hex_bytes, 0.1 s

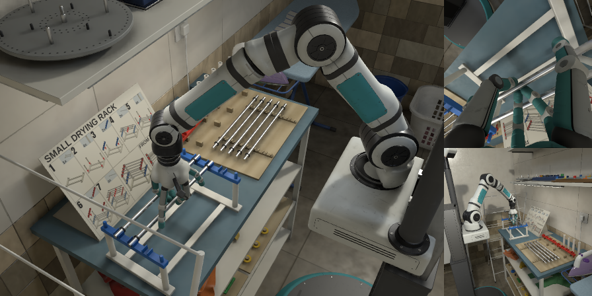R -135 914 814, 1 100 0, -83 1 55, 12, tips 0 -14 147, 89 -29 145, 7 11 146, -8 11 147, -89 -29 145. Base. Camera 1921, 0 67 75, 100 0 0

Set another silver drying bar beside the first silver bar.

7FD80B7FB800800800EB08007E87F780080080080380E7F77F680E7F6800800800800800800
